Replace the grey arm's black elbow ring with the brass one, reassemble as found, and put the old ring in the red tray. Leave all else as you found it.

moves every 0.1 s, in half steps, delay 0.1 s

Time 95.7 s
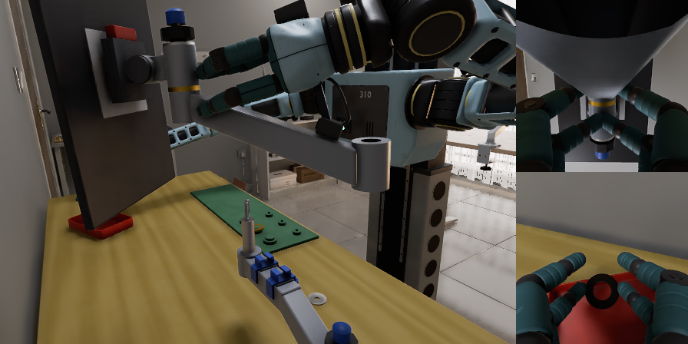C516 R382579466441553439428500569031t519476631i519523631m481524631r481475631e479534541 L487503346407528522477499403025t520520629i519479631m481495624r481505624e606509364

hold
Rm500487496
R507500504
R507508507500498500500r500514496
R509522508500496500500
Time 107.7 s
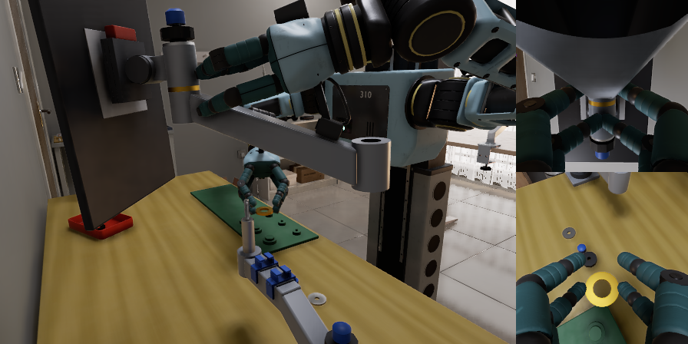C516 R501564418503568427400500497031t519476631i519523631m481525631r481475631e478533532 L487503346407528522477499403025t520520629i519479631m481495624r481505624e606509364

R503406383499494502500m500491498
R499404386497494501500
R492406389497492501500r500509498e539448390
R484410391497492501500
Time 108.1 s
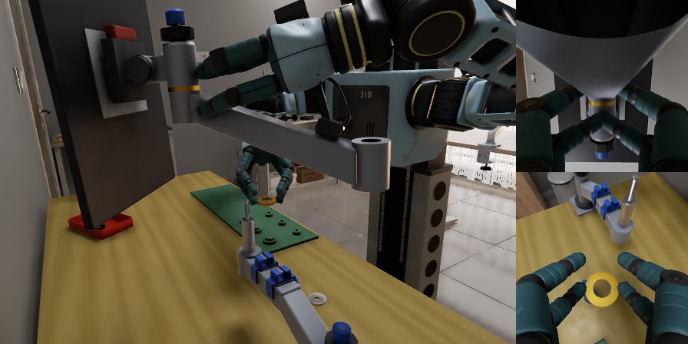C516 R502551398505569428400500493031t519476631i519523631m481525631r481475631e481526512 L487503346407528522477499403025t520520629i519479631m481495624r481505624e606509364

R476420395497492501500
R470434401497492501500
R472454416497492501500m500491497
R473474434497492501500r500510498
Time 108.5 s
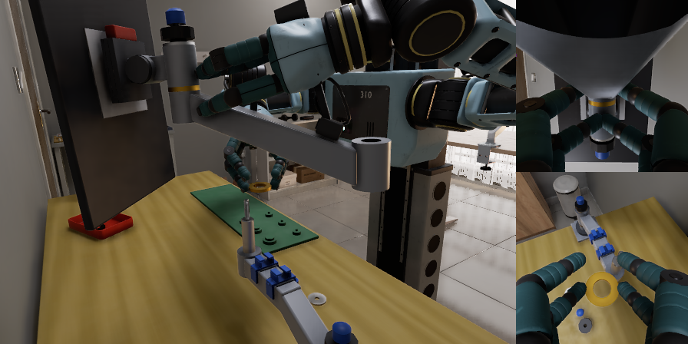C516 R498538381509569428401500488031t519476631i519523631m481525631r481475631e489519495 L487503346407528522477499403025t520520629i519479631m481495624r481505624e606509364

R479492458
R486504477
R493512493
R497512501m500490498
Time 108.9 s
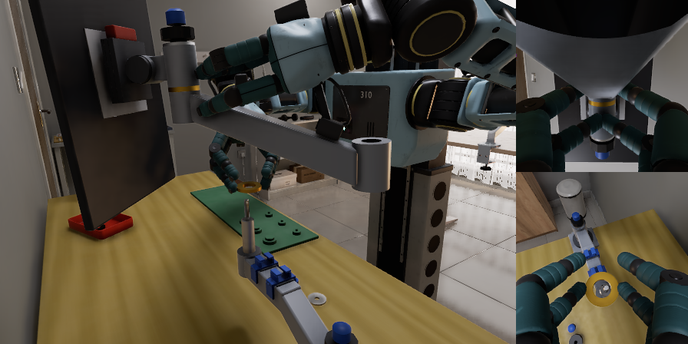C516 R495536371512569428401501484031t519476631i519523631m481525631r481475631e497516486 L487503345407528522477499403025t520520629i519479631m481495624r481505624e606509364

Rr500510497
R503502507
hold
Rr500510497
